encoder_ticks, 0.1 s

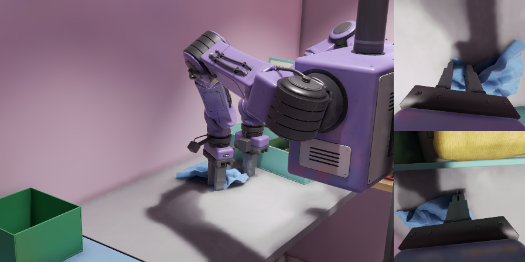R joints 106 43 45 104 -71 -62 -16, 476 -220 13, 3 0 -100, -100 1 -3, 3. L joints 105 -13 42 73 -41 -53 -34, 493 -76 15, 7 -4 -100, 90 -42 8, 30. Torso joints 758. Base. Camera -424 1126 625, 61 -74 -29, -77 -64 2
3251,2537,2558,3235,1245,1338,1865,3,3247,1900,2521,2878,1578,1443,1662,30,758,0,0,2048

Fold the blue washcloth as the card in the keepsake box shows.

3245,2536,2558,3229,1248,1340,1860,5,3236,1896,2520,2861,1578,1440,1656,30,758,0,0,2048
